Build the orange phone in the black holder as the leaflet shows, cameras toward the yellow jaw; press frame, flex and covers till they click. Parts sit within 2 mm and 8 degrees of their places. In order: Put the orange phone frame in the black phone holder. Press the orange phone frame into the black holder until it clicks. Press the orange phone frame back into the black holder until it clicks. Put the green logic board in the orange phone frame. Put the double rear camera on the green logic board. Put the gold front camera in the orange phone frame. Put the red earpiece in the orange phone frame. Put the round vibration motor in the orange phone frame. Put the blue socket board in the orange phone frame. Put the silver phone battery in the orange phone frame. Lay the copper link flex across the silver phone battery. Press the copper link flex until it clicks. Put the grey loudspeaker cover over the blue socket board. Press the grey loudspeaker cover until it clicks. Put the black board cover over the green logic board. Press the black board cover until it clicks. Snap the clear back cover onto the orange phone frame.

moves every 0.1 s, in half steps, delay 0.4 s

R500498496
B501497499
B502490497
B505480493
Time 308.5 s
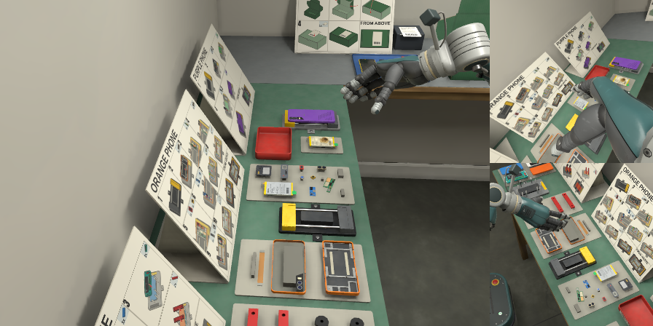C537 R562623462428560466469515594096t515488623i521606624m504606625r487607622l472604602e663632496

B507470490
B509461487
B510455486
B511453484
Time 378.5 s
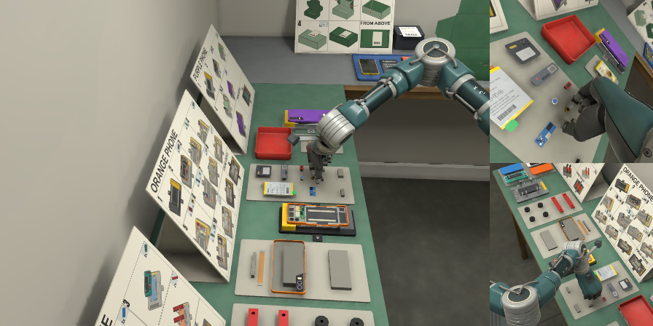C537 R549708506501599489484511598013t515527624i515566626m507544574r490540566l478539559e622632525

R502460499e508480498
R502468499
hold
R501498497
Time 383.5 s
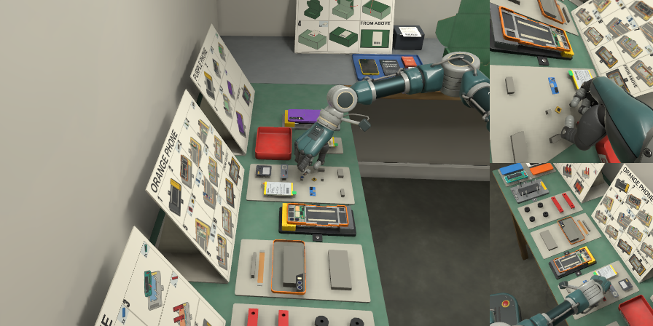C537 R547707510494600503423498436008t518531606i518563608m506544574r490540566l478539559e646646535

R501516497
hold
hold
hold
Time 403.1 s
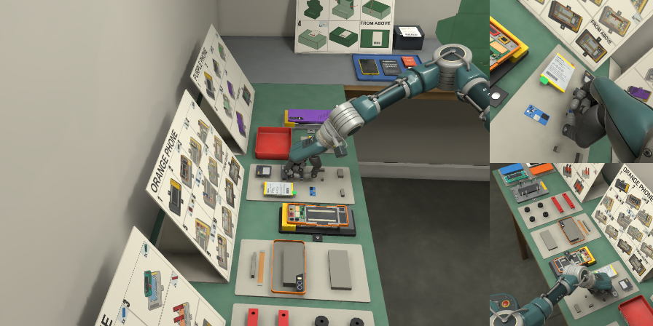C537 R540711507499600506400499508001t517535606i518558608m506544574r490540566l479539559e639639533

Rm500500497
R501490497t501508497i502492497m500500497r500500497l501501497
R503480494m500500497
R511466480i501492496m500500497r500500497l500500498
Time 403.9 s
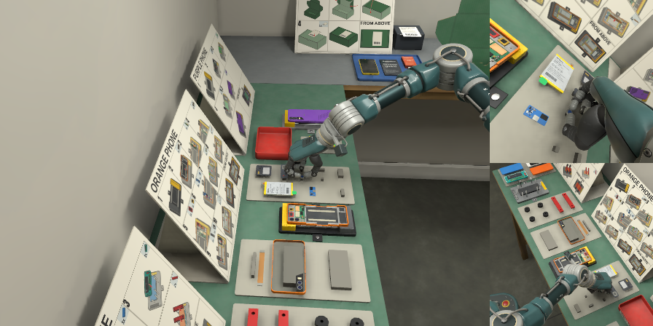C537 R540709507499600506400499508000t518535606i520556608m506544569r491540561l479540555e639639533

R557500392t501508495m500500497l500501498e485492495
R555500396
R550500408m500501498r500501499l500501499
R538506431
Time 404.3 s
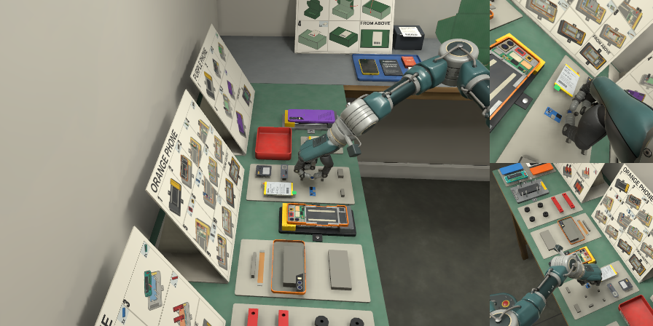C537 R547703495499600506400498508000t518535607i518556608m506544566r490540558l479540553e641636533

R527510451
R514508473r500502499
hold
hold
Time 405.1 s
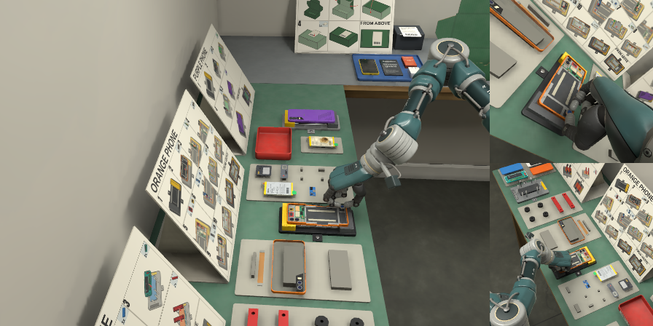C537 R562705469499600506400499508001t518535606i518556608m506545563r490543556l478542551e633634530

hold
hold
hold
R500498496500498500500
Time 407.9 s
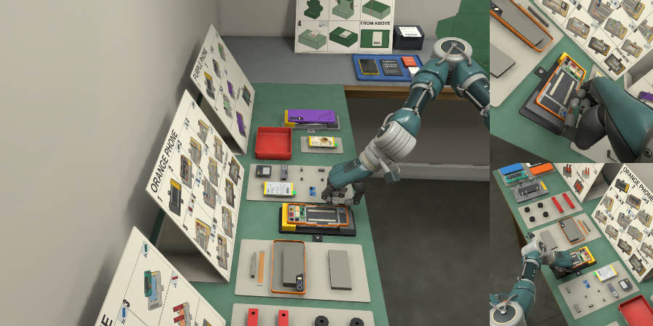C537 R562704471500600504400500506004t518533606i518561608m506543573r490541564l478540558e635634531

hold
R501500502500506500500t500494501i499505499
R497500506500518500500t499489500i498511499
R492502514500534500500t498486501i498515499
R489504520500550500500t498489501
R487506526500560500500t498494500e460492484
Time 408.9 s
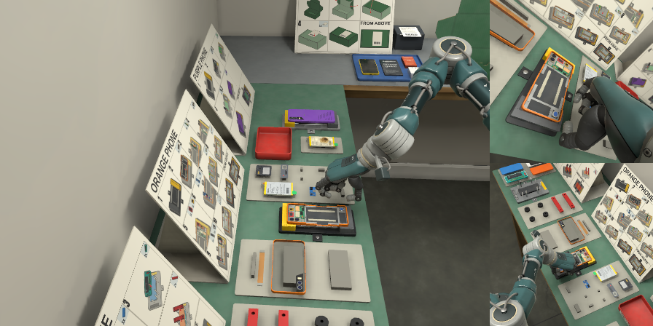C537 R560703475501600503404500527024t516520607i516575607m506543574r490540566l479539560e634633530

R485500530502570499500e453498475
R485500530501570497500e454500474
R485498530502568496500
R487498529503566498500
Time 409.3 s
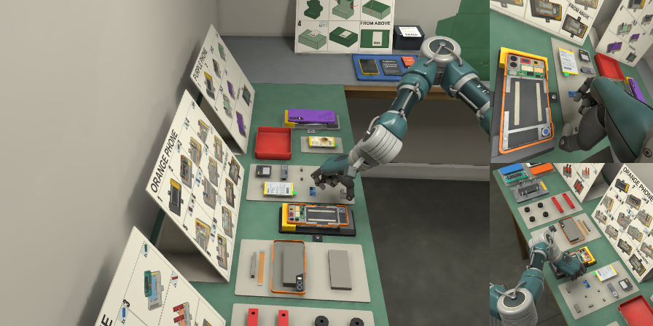C537 R557704481503600501427501568027t516518607i516576607m506543574r490540566l479539560e624631526

R487500526503562498500
R489506520502550499500
R493520516502536499500
R496522509502522499500
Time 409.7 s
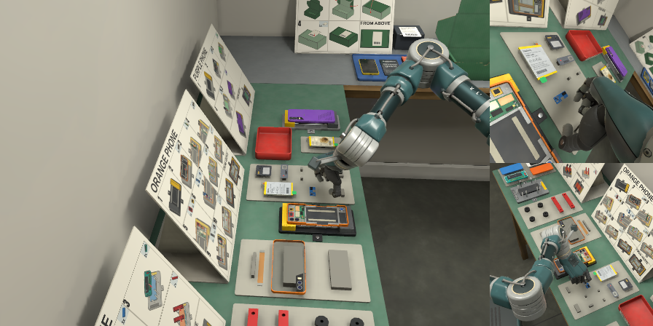C537 R554704488505600500468502595027t516517607i516576607m506543574r490540566l479539560e615631521

hold
hold
hold
R487512501e491500493
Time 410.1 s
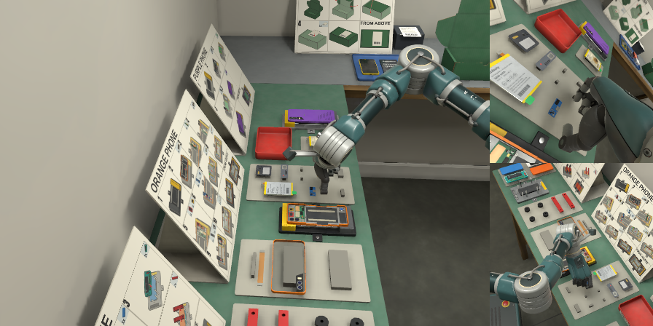C537 R551706492505600499503501600027t516517607i516576607m506543574r490540566l479539560e609634517

R474526506
R478532506
R494528501
R502514499
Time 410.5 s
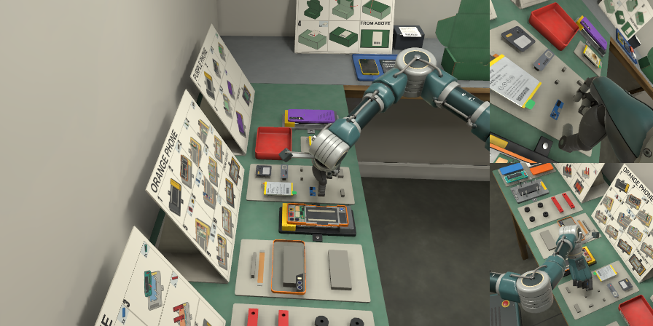C537 R551707493506600499507501600027t516517607i516576607m506543574r490540566l479539560e608635517

hold
R501500497
hold
hold
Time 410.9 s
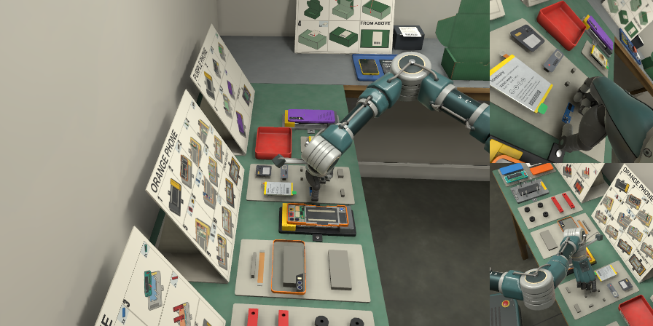C537 R547713494506600499507501600027t516517607i516576607m506543574r490540566l479539560e606637515

Rt501505500i500495501
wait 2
Ri500495500
Rt500501500i501495500
Rt500501500i501495500
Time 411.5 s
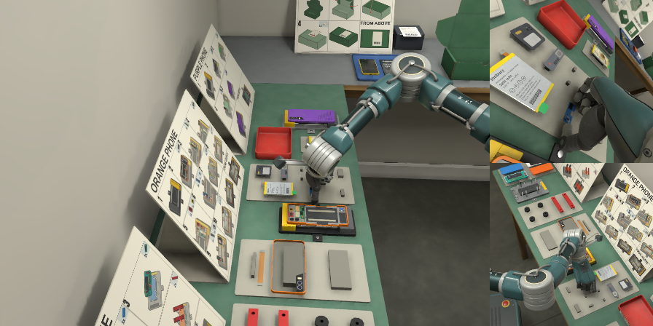C537 R547714494506600499507501600027t516518607i516576607m506543574r490540566l479539560e605638515

Rt499499499i500499499
Rt500503498i500496498m500500498r500500498l500501498
Rt501506498i501494497m500500497r500500497l500500497
Rm500500497l501500497
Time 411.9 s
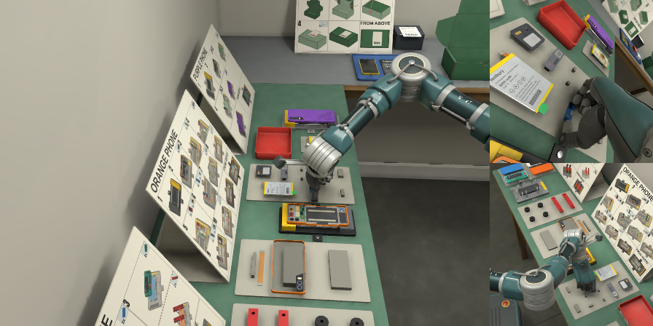C537 R547714494506600499507500600020t517522607i517571608m506543574r490540566l479539560e605637515

R502492499t500508498i501491498m500500497r500500497l501500497
R502480499m500500497r500500497
R506462490m500500497l500500498
R512448472m500500497r500500497l500500498
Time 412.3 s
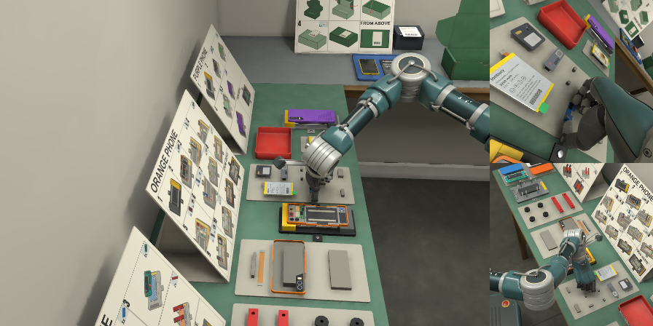C537 R547714494506600499507501600020t517522606i517570607m506544572r490540564l479539558e605638515

R520452451e498472489
R528474430m500500497r500501497l500501498e486466476
R535492414e475466466
R537498406m500500497l500501498e469462456
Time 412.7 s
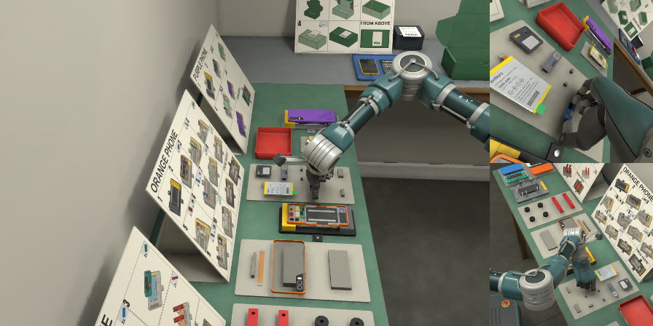C537 R547710494506600499507501600020t517522607i517570608m506544569r490540561l479539555e606636515

R538500408m500501498r499501498e470464453
R536498416e472474456
R531502431
R522506447m500501499r500502499l500501499e478496471
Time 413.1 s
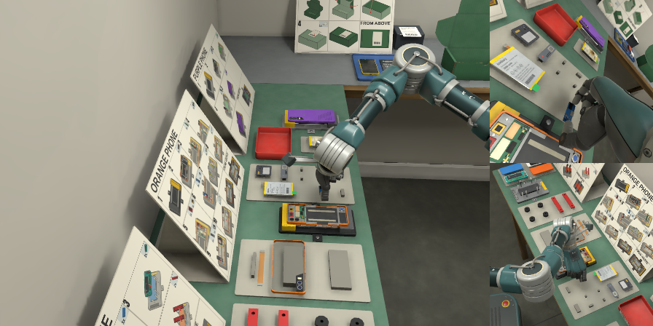C537 R553704482506600499507500600020t517522607i517570608m506544565r491541558l479540553e604629511

R515510466e486490476
Re495492487
hold
hold
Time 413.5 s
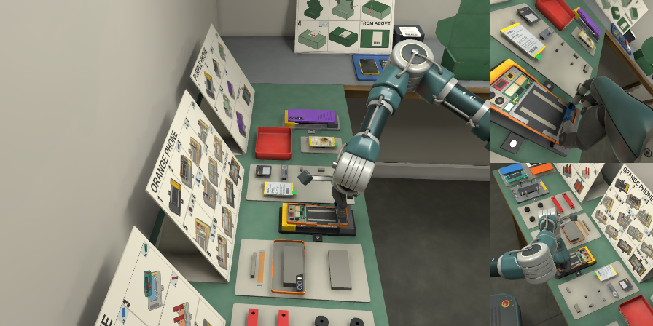C537 R560704465506600499507500600020t517522607i517570608m506545563r490541556l478541551e598624502

hold
R501504497503498501500
R502508496503496501500
hold
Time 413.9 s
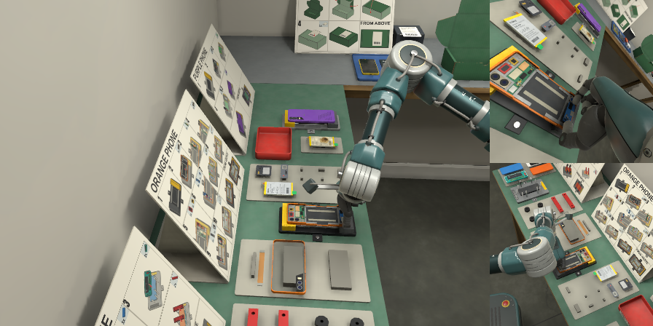C537 R562706461506600499507501600021t517522607i517570608m506545563r490543556l478542551e596623499

hold
hold
R501500497503500501500t500506498i501493497
Rt500502499i500498499
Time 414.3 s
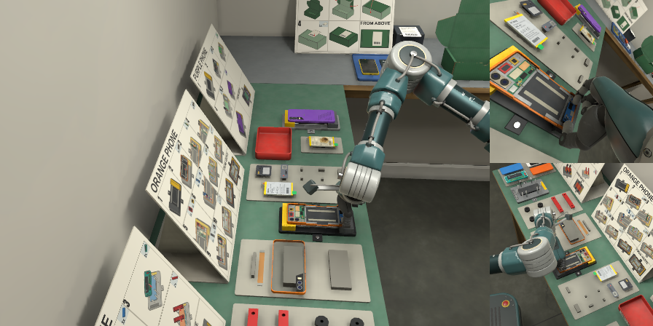C537 R562706461506600500506500600021t517522607i517570608m506545563r490543556l478542551e596623498

Rt500499500i500501500
Rt500498500
Rt500497500i500502500
Ri500504500m500499503r500498502l500499502
Rt500499500m500498507r500499504l500499503
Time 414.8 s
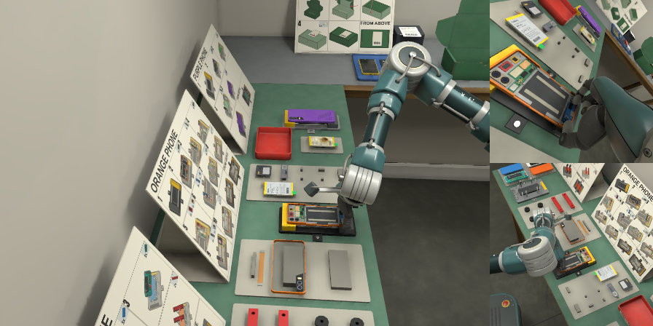C537 R562707461506600501506499600021t517522607i517570608m506545563r490543556l478542551e595623498

Ri500502500m500498507r500498507l501498506
R502498499t500501500m500499507r500499506l500500504
R502492499497500499500m500500505r500500504l500500502
R503484498r500500502l500500502
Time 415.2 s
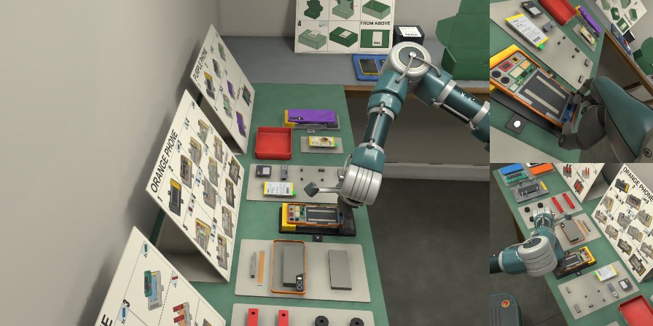C537 R562707461506600501506499600024t517519607i517572608m506545563r490543556l478541551e595623498

R510470497m500501502r500500502
R516464495e516468500
R514472496m500500501r500500502l500500502e514470496
Rr500499501
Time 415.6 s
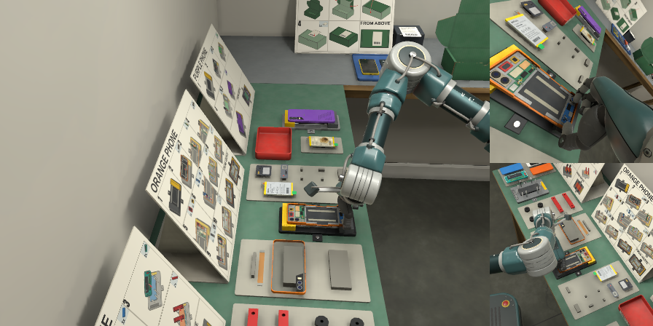C537 R562706461506600501506499600024t517520607i517574608m506543572r490541563l478540556e596623498

hold
Rl501499501
hold
Rt500499501i500501502m500500501
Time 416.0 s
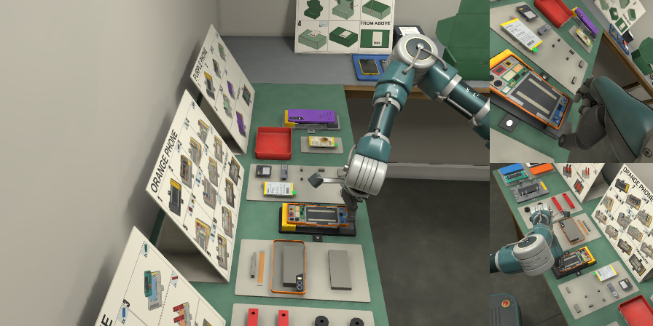C537 R564701461506600500506500600024t517520607i517574608m506544574r490541565l478540558e599618499

Rt501495508i500507510m499501512
Rt501485515i502519516m498514534
Rt499475516i504525514m499537547
Rt499474509i506522506m501558538
Ri506511500m502545518
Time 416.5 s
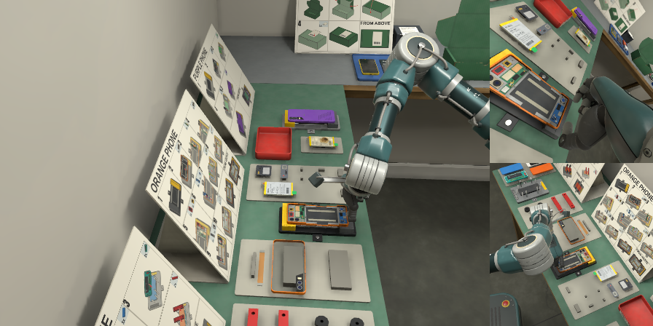C537 R564701461506600500506500600024t517520607i517575609m506543574r490540566l479539560e599618499

Rt499492498i504504499m501528502
Rm500512499
hold
hold
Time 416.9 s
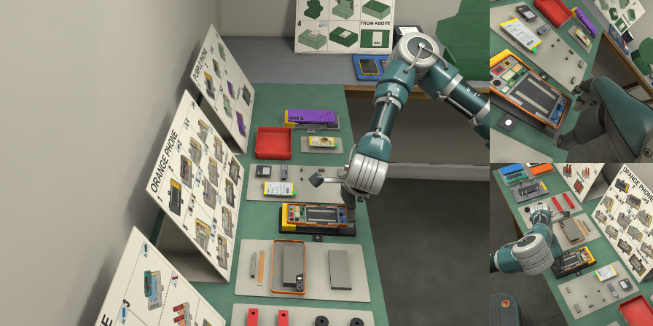C537 R564701461506600500506500600078t516496625i520601625m505576623r490540566l479539560e599618499

hold
hold
hold
hold
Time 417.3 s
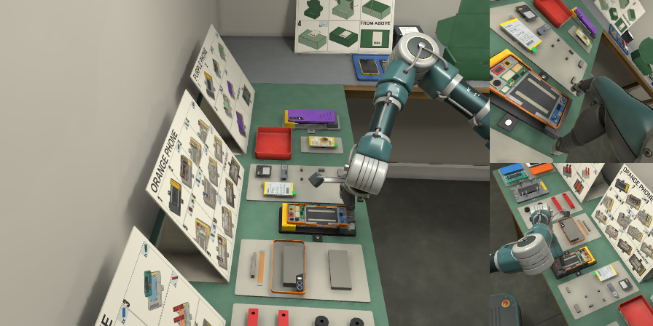C537 R564701461506600500506500600096t516488623i524605624m506605625r490540566l479539560e599618499

R501500497499492503500t499508501i500494501m500497500
R499500498499482503500t499514501i500488501m500491500
R497498499499472503500t499516501i500486501m500488500
R496498498499464505500t500513500i500488500m500488500
R496500498499456505500t500513500i500489500m500488500
R497500499499454505500t500514500i500489500m500488500
R496500500500454507500t500515500i500489500m500488500
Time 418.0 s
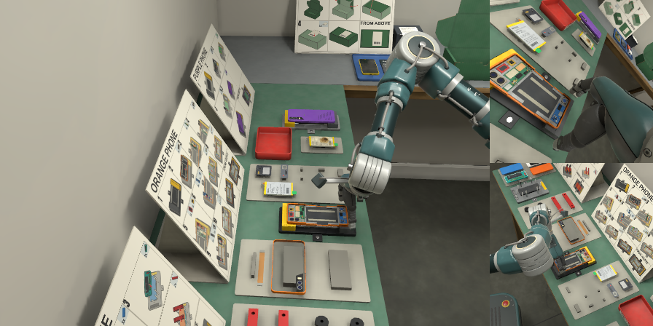C537 R564701461505600500498500600085t515498624i524596626m506601625r490540566l479539560e599618499

R496498500500454507500t500512500i500489500m500488500e529494525
R496498500501454506500t500509500i500488500m500488500
R497498499501454506500t500508500i500487500m500488500
R497500499501454506500t500502500i500494500m500488500
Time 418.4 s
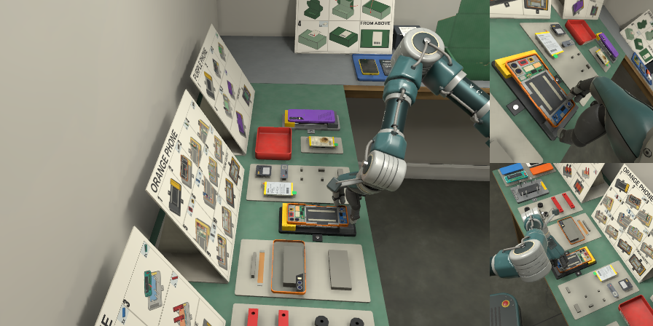C537 R563701461502600500468501595054t515514624i524582626m506585625r490540566l479539560e603617503

R496500500501454506500t500503500i500495500m500495500
R495500499503454505500t501500500e535506533
R495500499504454507500t501504499i499495499m500499499l500500499
R495498499504452507500t500501500i500499500m500498500l500501500
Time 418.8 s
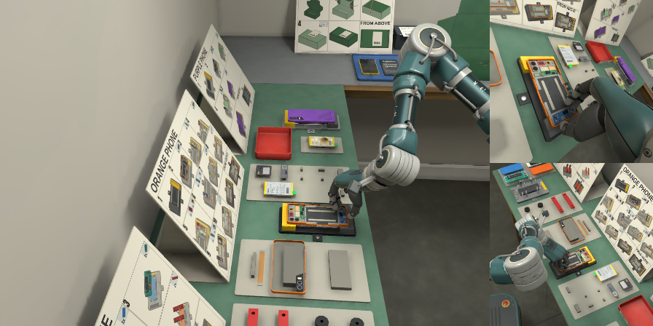C537 R562701462497600500440498580028t515526624i524567626m506571625r490540566l479539560e609617508

R497500502504454507500t500503499i500498499m500498499e547512537
R498500501503454505500t500507498i500497499m500497499r500501498l500500498
R497500499503454505500t500501500i500501500m501500500r500501500l500499500e550524538
R495500499504458507500t500504500i499499500m500498500r500500499l500500499e545542541
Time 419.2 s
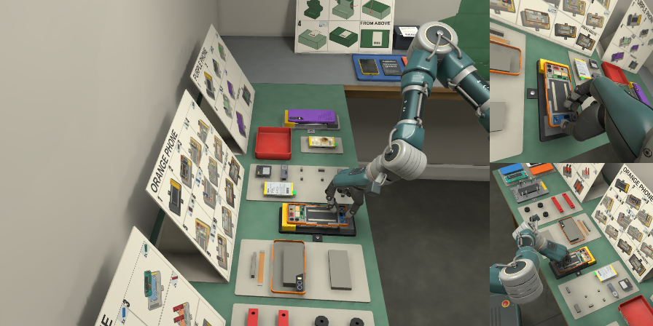C537 R560701462493600501417494556022t515528624i524563625m506566625r490540566l479539559e615618515

R496500500506462506500t500506499i499497499m500496499r500500497l500501498
R497500499505472504500t500498501i500502501m500500501r500500501l500500501
R499500498502480503500i501503501e525524518
R501506497m500503501r500500502l500500502
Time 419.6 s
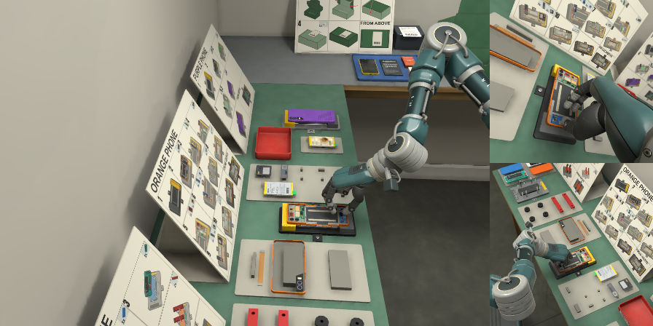C537 R559700462489599500404489527016t515532623i524562625m506564625r490540565l479539559e624621522

R502512499500496500500r500500501l500500501e507530512
R499510498
R497506499
R495500499
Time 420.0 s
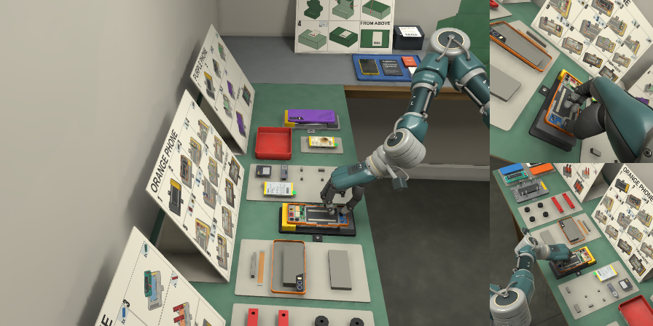C537 R559701462486599500401486508018t515531624i524564626m506564625r490540565l478539559e630626527

R495500499
R496498498
R500492500
R507484512
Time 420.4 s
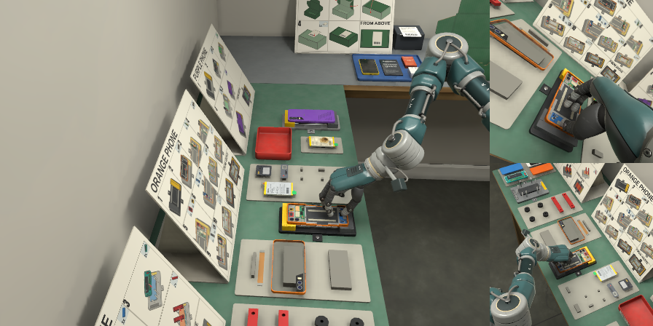C537 R558702463486599500401486508020t515529624i524564626m506565625r490540566l478539560e630630528

R511478523
R512484521
hold
R501498497
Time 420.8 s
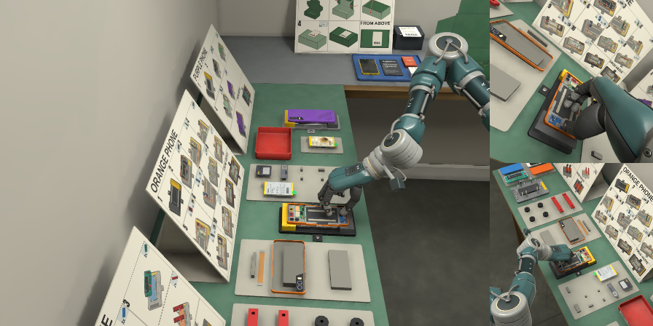C537 R558701463486599500401486508020t515529624i524564626m506565625r490540566l478539560e630630528

hold
hold
R491500508502488499500t500495500i500505500m500505500
R480500517502474496500t500489500i500511500m500510500
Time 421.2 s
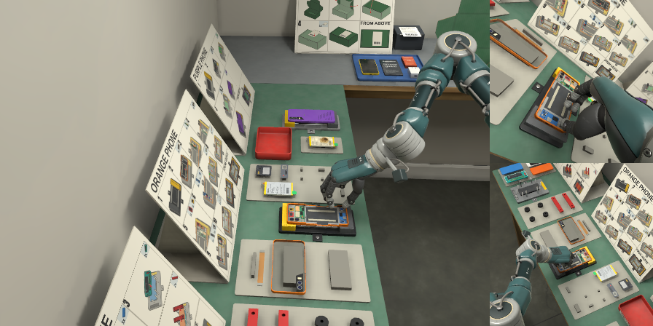C537 R559699467486599500401486508020t515529624i524564626m506565625r490540566l478539560e636630530

R463500529504458495500t500488500i500512500m500512500e524514509
R455500534506446494500m500508500e518508508
R451500536506444494500
R454498532505448497500
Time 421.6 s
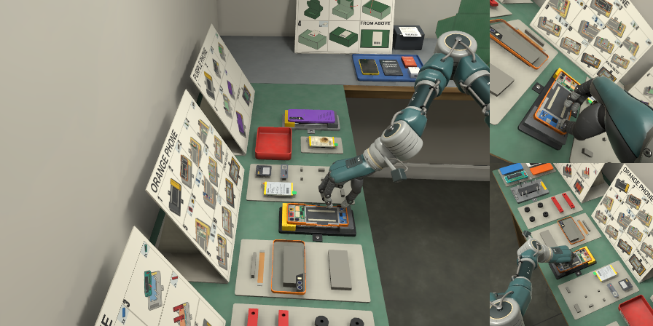C537 R558699467486599500401486503024t515527625i524567626m506567625r490540566l478539560e637630530

R456498531505450497500e483512498
R456498531505450497500e478542506
R457500533502448496500e469564507
R455500534502444496500e457574502
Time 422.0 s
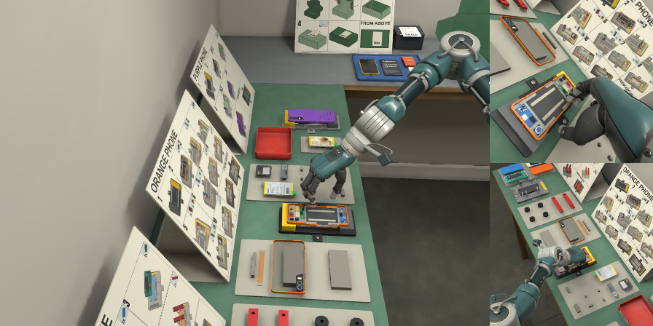C537 R549699474490600500406491468045t515517624i524577626m506577625r490540566l478539560e639630531

R448500538504436495500
R443498538504432495500
R440498540501430495500
R443498541500432496500
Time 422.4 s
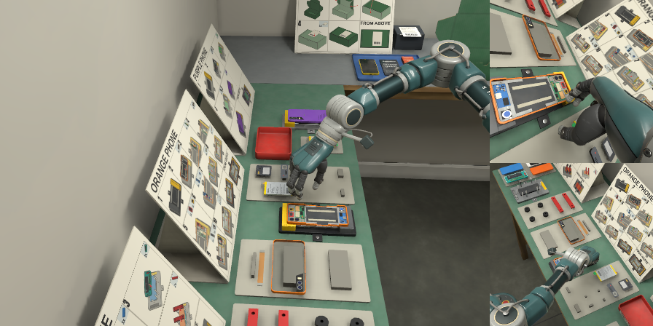C537 R539699481492600500422494438045t515517625i524577626m506577625r490540566l478539560e635636531

R446498539501438497500
R457500530501448497500
R470506520503462498500
R484510512502476499500
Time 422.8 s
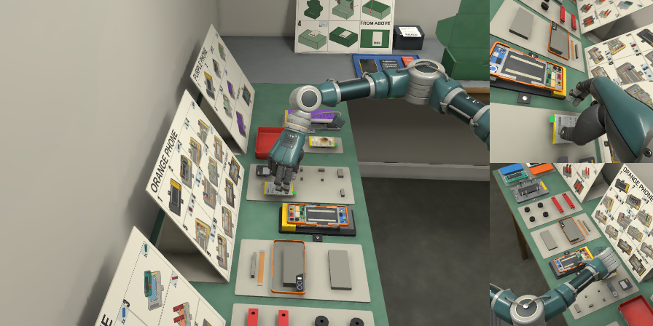C537 R527699490497600499457498410045t515517625i524577626m506577625r490540566l478539560e620646526

R495506508
hold
hold
R501498497
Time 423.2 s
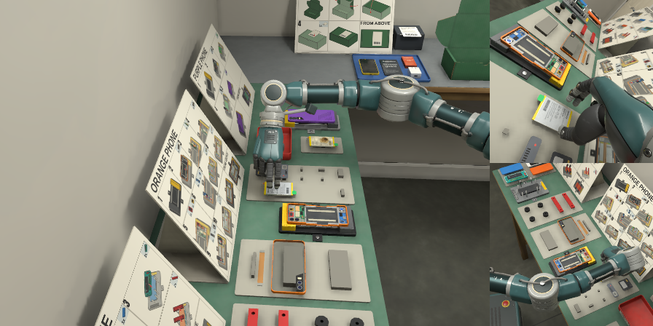C537 R519700495499600498489498401045t515517625i524577626m506577625r490540566l478539560e601651513

hold
hold
R517512493502500499500
R530524487e530502527
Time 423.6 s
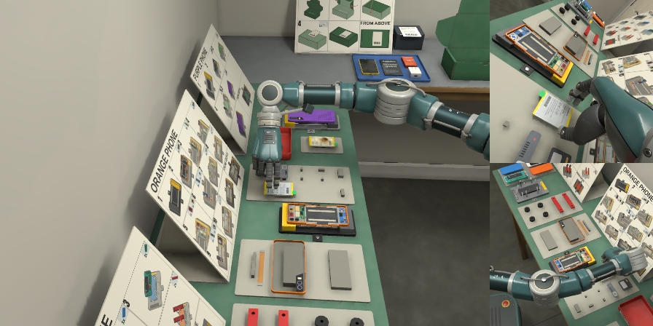C537 R519701496499600498491498400045t515517625i524577626m506577625r490540566l478539560e598651510

R527528491
R513520495501502502500
R501512495
hold
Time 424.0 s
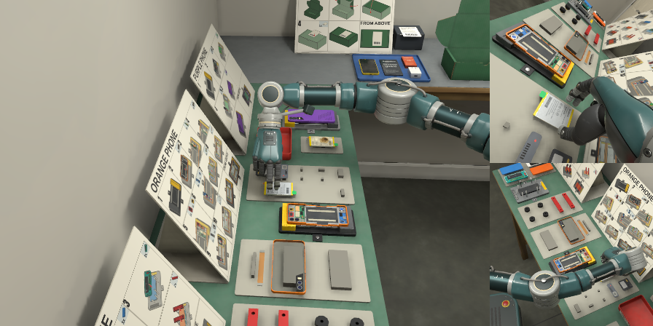C537 R520702495499600499491499400045t515517625i524577626m506577625r490540566l478539560e599652511

hold
hold
hold
hold
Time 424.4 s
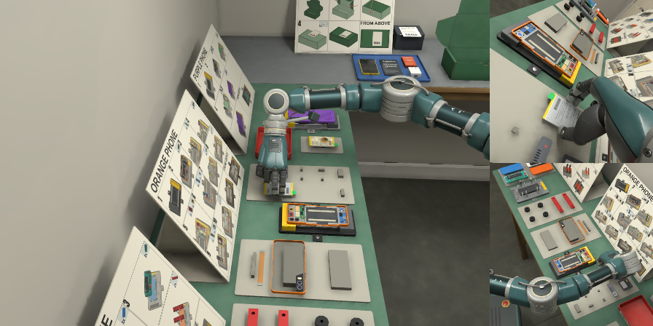C537 R522706494498600500490500400045t515517625i524577626m506577625r490540566l478539560e602652515

R503500498i499500499
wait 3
Rt500503500i501498501m500498501
Rt500505500i501496501m500495500
Rt500505500
R502502499t500505500i500494500m500494500
Rt500505500i500494500m500499500
Rt500499500i500493500
Rt500501499i500498499m500498499
Rt500506499i499496499m500496499r500500499l501500499
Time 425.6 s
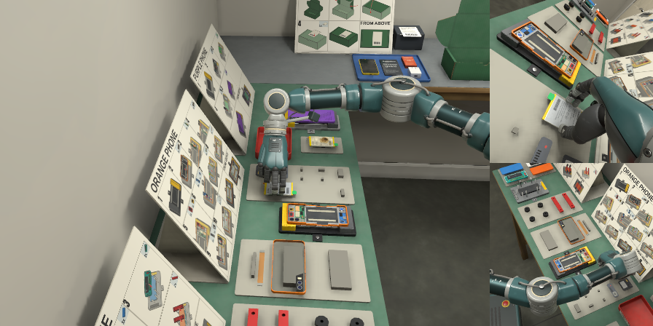C537 R522706494498600500491499400039t515520625i524574626m506574626r490540566l478539560e603652515

Rt501513497i499494498m500494498r500500497l501500497
Rt501517497i499492498m500492498
Rr500500497
Rr500500497l501500497
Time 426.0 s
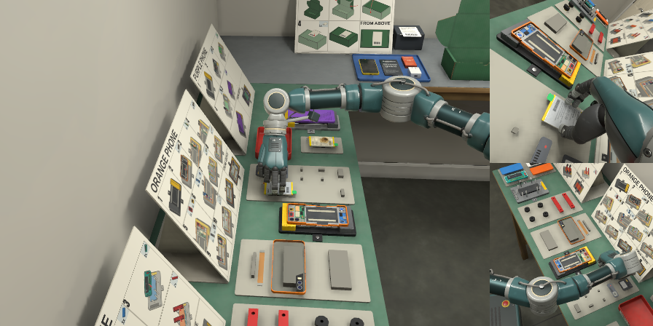C537 R522706494498600499490499400038t515520624i524571626m506574625r490540566l478539560e602652515

hold
Rr500500497
Rr500500497l500500498
hold
